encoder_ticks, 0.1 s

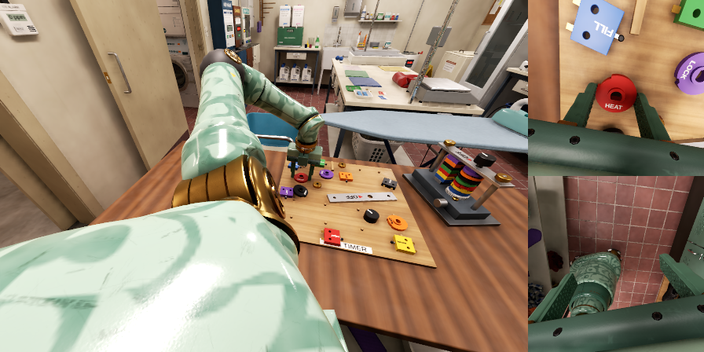R joints 115 60 -95 114 -118 116 -165, 444 -281 175, 0 0 -100, 0 -100 0, 110. L joints 32 109 -57 95 -92 64 38, 300 637 25, 2 4 -100, 92 -39 0, 51. Torso joints 289. Base. Head 83 38. Camera 96 85 476, 9 78 -62, 99 -12 0
3357,2730,968,3348,704,3371,176,110,2408,3285,1398,3124,1001,2779,2476,51,289,0,0,2048,2995,2485

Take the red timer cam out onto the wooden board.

3357,2730,968,3348,704,3371,176,110,2408,3286,1400,3124,1000,2781,2476,61,289,0,0,2048,2994,2485
